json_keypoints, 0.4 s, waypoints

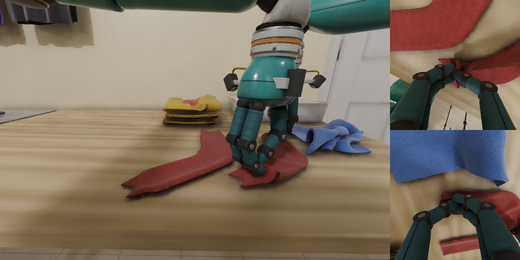R 572 -199 805, -5 1 -100, -100 7 5, 0, tips 0 -4 142, 12 5 144, -12 3 144. L 416 -94 805, -3 5 -100, 49 -87 -6, 0, tips 0 5 142, 12 -8 145, -12 -7 145. Base. Head 0 17. Camera 186 0 927, 96 0 -30, 0 -100 0
{"right": {"points": [578.7, -200.1, 924.4, 582.2, -199.5, 804.0, 562.3, -198.2, 805.1], "thumb": [0.0, -4.1, 142.0], "index": [11.5, 5.0, 144.4], "middle": [-11.5, 3.3, 144.3]}, "left": {"points": [419.8, -100.0, 924.5, 420.7, -102.9, 804.2, 410.9, -85.6, 805.3], "thumb": [0.0, 4.9, 141.9], "index": [11.5, -7.5, 144.9], "middle": [-11.5, -7.5, 144.8]}, "base": [0.0, 0.0, 0.000], "head": [0.000, 0.300]}

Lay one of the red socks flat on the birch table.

{"right": {"points": [580.0, -197.7, 946.8, 583.6, -197.2, 826.5, 563.6, -195.9, 827.5], "thumb": [0.0, 8.5, 135.0], "index": [11.5, -6.0, 139.2], "middle": [-11.5, -7.3, 139.1]}, "left": {"points": [420.5, -97.5, 945.1, 421.4, -100.5, 824.7, 411.6, -83.1, 825.9], "thumb": [0.0, -7.3, 135.5], "index": [11.5, 3.9, 139.3], "middle": [-11.5, 4.2, 139.5]}, "base": [0.0, 0.1, 0.000]}
